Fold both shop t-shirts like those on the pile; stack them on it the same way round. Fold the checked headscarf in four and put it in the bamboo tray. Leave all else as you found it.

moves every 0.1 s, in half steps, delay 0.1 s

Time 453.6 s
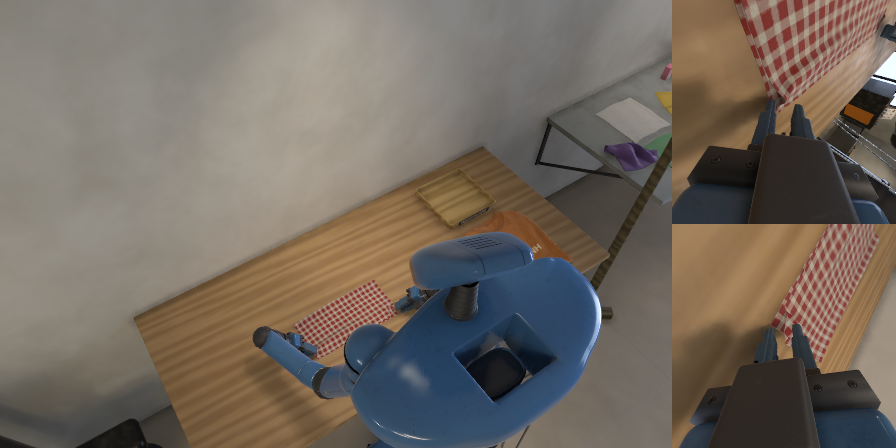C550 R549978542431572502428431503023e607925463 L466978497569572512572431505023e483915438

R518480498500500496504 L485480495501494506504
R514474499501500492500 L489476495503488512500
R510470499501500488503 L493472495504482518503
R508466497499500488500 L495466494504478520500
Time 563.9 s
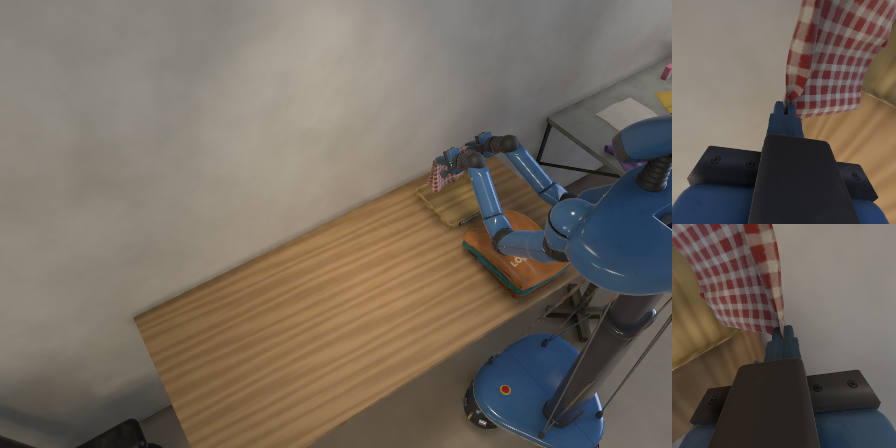C550 R629907694452559565467419549003e709904604 L595907673457559568532581451003e642904563

R501502508502500502500 L501502508504500502500
R501502512504500504500 L501502512504500504500
R504504516504500504500 L504502516504500504500
R504504520506500503500 L504502520506500503500
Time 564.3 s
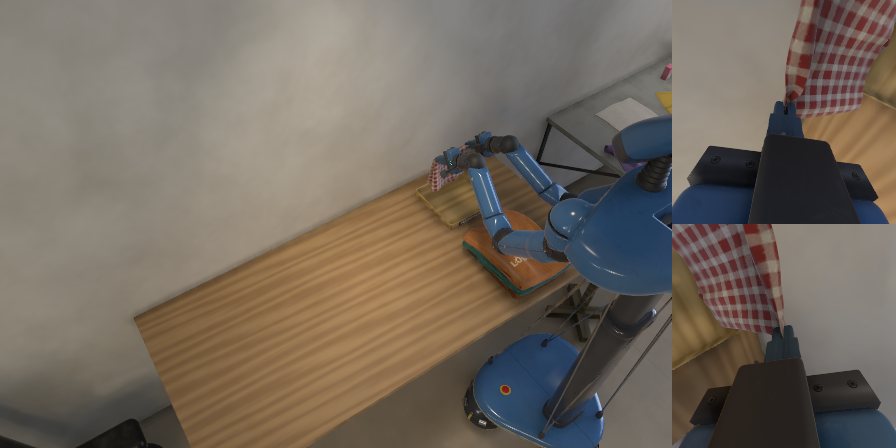C550 R629907696451557567468418547003e710904605 L595907675456556570531583453003e643904563

R504504522506500503500 L504504522506500503500
R502504524508500503500 L502506526506500503500
R502506526509502505500 L503506528509500505500
R503506528509502505500 L503506528511500505500
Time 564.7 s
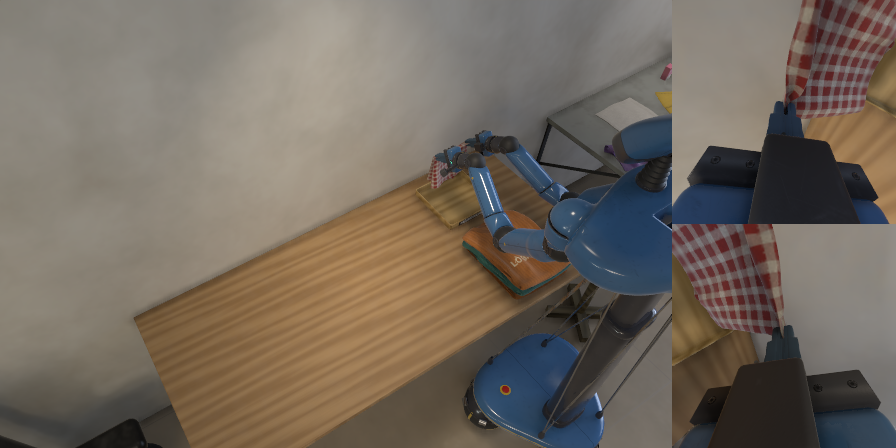C550 R629909701450552569471414543003e711905606 L596909681454552572529585457003e643903564

R503506530509500505500 L503506530511502505500
R503506530509500507500 L503506530509502505500
R505506528509500505500 L505506528509500505500
R504506524509500505500 L504504526509500505500
